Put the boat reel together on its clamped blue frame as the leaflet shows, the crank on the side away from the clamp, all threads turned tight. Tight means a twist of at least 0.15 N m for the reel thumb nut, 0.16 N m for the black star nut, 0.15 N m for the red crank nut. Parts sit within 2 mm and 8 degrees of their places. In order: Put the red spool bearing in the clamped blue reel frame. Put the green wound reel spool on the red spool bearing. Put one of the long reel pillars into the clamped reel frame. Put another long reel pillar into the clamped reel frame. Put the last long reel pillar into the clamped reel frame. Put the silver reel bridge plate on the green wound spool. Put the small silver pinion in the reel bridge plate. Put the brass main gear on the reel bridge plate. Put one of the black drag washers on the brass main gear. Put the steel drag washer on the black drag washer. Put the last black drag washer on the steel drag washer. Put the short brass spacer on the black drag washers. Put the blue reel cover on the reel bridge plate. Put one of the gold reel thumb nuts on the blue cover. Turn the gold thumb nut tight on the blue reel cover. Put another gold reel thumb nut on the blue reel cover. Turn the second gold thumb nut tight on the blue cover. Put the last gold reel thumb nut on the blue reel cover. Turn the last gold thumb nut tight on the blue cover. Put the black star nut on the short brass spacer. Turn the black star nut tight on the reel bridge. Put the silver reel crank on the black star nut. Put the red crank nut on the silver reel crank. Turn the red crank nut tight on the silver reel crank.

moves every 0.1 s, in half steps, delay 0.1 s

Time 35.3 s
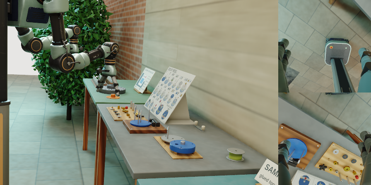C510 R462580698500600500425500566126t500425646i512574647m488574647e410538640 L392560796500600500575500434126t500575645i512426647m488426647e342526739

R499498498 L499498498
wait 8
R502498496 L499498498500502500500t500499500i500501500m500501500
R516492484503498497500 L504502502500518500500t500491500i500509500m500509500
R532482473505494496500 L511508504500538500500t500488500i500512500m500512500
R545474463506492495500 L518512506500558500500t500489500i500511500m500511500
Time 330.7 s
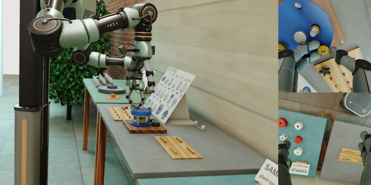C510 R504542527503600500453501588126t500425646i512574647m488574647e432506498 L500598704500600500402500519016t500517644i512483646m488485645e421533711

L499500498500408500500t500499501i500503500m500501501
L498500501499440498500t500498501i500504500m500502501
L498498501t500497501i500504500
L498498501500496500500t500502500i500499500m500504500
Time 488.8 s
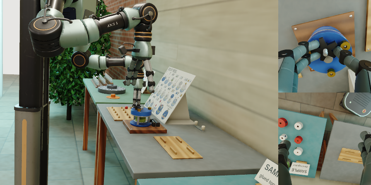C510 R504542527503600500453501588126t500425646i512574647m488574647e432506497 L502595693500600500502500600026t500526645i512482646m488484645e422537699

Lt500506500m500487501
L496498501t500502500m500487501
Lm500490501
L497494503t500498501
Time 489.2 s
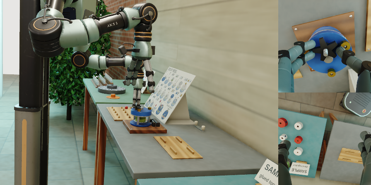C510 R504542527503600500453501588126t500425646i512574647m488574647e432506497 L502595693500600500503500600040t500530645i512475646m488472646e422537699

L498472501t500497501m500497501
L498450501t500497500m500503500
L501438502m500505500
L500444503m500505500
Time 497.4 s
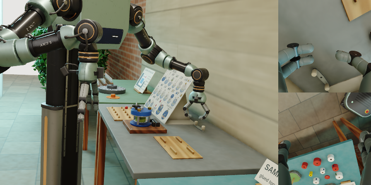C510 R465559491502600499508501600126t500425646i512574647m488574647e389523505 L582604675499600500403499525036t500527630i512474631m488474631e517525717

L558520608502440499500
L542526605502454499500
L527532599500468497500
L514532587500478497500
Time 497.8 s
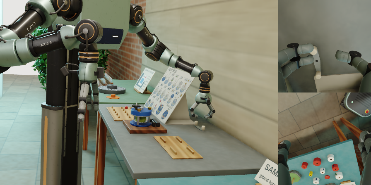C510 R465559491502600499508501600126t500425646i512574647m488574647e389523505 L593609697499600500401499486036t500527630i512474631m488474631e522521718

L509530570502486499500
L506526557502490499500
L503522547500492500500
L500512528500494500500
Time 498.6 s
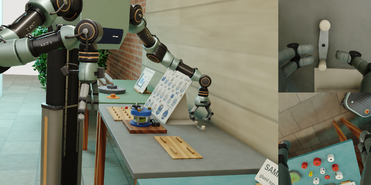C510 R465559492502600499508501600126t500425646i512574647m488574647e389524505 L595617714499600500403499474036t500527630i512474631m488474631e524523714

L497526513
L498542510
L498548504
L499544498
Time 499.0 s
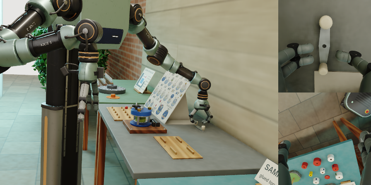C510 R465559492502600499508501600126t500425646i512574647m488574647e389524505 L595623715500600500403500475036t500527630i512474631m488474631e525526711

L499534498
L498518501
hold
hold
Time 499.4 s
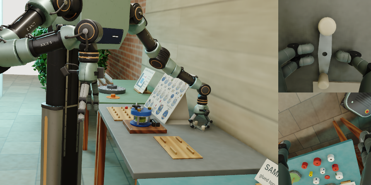C510 R465559491502600499508501600126t500425646i512574647m488574647e389524505 L595629715500600500403500475036t500527629i512474630m488474630e528530704

hold
Lt500497500i500504500m500504500
Lt500496500i500505500m500505500
hold
Lt500497500i500504500m500505500
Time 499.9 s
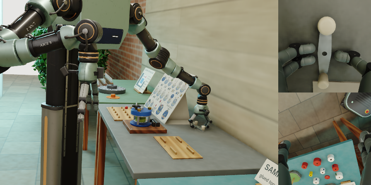C510 R465559491502600499508501600126t500425646i512574647m488574647e389524505 L595629715500600500403500475030t500525629i512478630m488477630e528530704

Lt500497500i500504500m500504500
Li500504500m500504500
Lt500497500i500504500m500504500
Lt500497501i500504501m500504501
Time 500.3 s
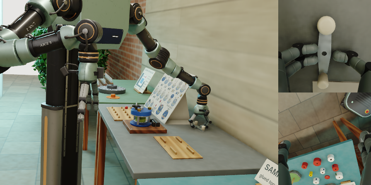C510 R465559491502600499508501600126t500425646i512574647m488574647e389524505 L595629715500600500403500475023t500522629i512482630m488482630e528530704

Lt500496501i500504501m500504501
Lt500496500i500504500m500504500
Lt500500499i500500499m500501499
Lt500498498i500502498m500502498
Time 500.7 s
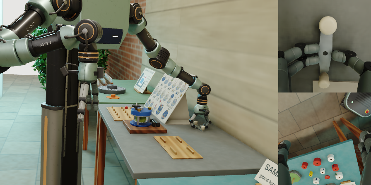C510 R465559491502600499508501600126t500425646i512574647m488574647e389524505 L595629715500600500403500475018t500520630i512484631m488484631e528530704

hold
Lt500496499i500503499m500503499
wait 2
L499486498
L499468493
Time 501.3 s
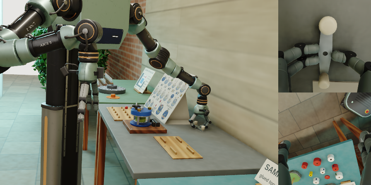C510 R465559491502600499508501600126t500425646i512574647m488574647e389524505 L595629715500600500403500475018t500519629i512484630m488484630e528530704

L502448477
L500436456t500496498i500504499m500504499
L493438425
L484444399t500494497i500505498m500505498
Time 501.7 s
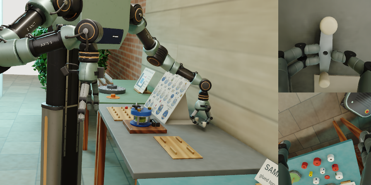C510 R465559492502600499508501600126t500425646i512574647m488574647e389524505 L596621711500600500403500475017t500519630i512485630m488485631e524526711

L479454390
L475456388
L467464390
L458470389
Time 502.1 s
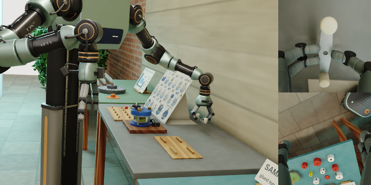C510 R465559491502600499508501600126t500425646i512574647m488574647e389524505 L592610689500600501403500475017t500519630i512485631m488485631e521525714

L450478389
L443482389
L439486392
L439488392
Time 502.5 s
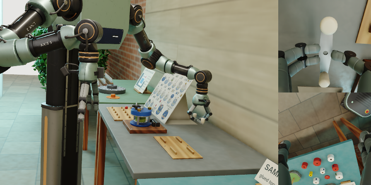C510 R465559491502600499508501600126t500425646i512574647m488574647e389524505 L583606666500600500403500475017t500519630i512485631m488485631e517533709

L439490392
L440490396
L439488395
L440488396
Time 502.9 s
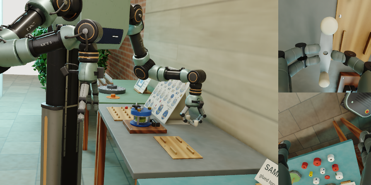C510 R465559491502600499508501600126t500425646i512574647m488574647e389524505 L570604644500600500403500475017t500519630i512485631m488485631e508547693

L442488398
L443490402
L454490422
L466494443
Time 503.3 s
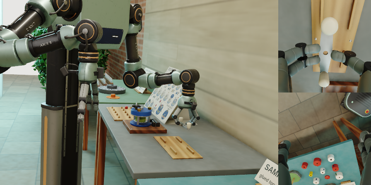C510 R465559491502600499508501600126t500425646i512574647m488574647e389524505 L558602622500600500403500475017t500519630i512485631m488485631e495556669

L481496471
hold
hold
hold
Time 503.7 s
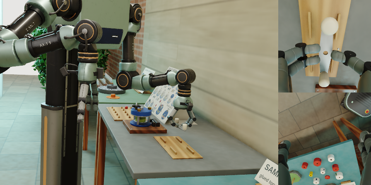C510 R465559491502600499508501600126t500425646i512574647m488574647e389523505 L554601614500600500403500475017t500519630i512485631m488485631e489557659

hold
hold
hold
L501500502
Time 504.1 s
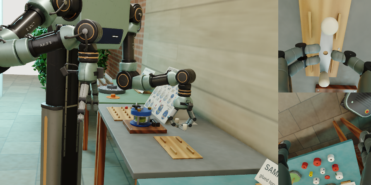C510 R465559491502600499508501600126t500425646i512574647m488574647e389523505 L554601614500600500403500475017t500519630i512485631m488485631e489557659

hold
hold
hold
hold
R497488503e500490500 L500490503e501490502
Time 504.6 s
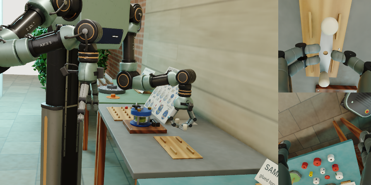C510 R465559491502600499508501600126t500425646i512574647m488574647e389523505 L554601614500600500403500475017t500519630i512485631m488485631e490557659

R497472503e500474500 L500472503e501474502
R498456501e502460499 L500456503e500460500
R500446503e502452496 L498446504e502456499
R498444504e502452496 L497446503e502458499
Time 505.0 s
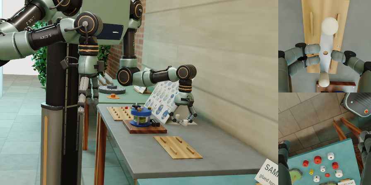C510 R465553491502600499508501600126t500425646i512574647m488574647e388518505 L554595615500600500403500475017t500519630i512485631m488485631e490552659

R498450504e502456499 L498452501e502458499
R498456501e501460502 L500456500e502456499
R498466501e501468507 L500468503e500456500
Re502482509 L500482503e498470501
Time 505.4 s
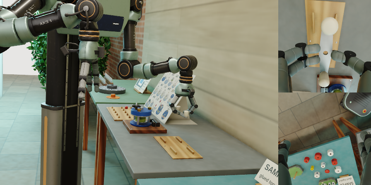C510 R465543491502600499508501600126t500425646i512574647m488574647e388508504 L554585614500600500403500475017t500519630i512485631m488485631e490543659

hold
hold
R500496503
hold
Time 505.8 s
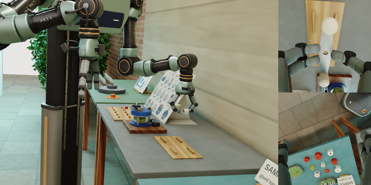C510 R465542491502600499508501600126t500425646i512574647m488574647e388506505 L554584615500600500403500475017t500519630i512485631m488485631e490539659

hold
B494501508
B481502522
B467503540
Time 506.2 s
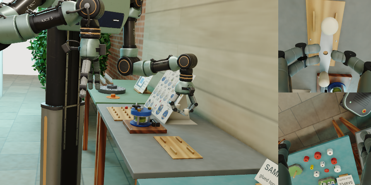C510 R466542492502600499506501600126t500425646i512574647m488574647e389506505 L554584617500600501404500474017t500519630i512485631m488485631e489539660

B455504553
B447505563
B441505569
B441504571
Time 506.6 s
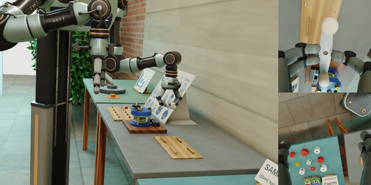C510 R470541511502600499490501600126t500425646i512574647m488574647e391505509 L537584648500600500409500459017t500519630i512485631m488485631e469539677

B445503567
B455503555
B465503543
B480502525
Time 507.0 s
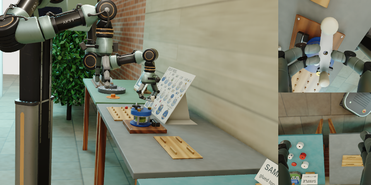C510 R472541531503600499473501596126t500425646i512574647m488574647e396506517 L513584678500600500418500443017t500519630i512485631m488485631e440539696

hold
hold
hold
hold
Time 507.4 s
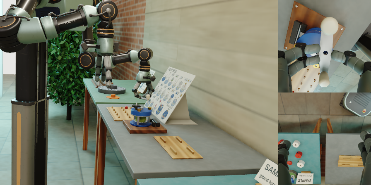C510 R473542534503600500470501595126t500425646i512574647m488574647e397506519 L510584682500600500420500441017t500519630i512485631m488485631e433539699

hold
hold
hold
hold
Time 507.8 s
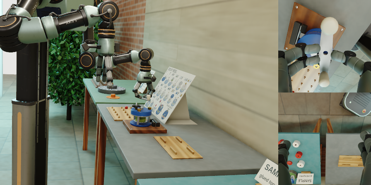C510 R473541534503600500470501595126t500425646i512574647m488574647e397506518 L509584682500600500419500441017t500519630i512485631m488485631e433539699

Li500504499m500506497
hold
hold
L491502518500494500500
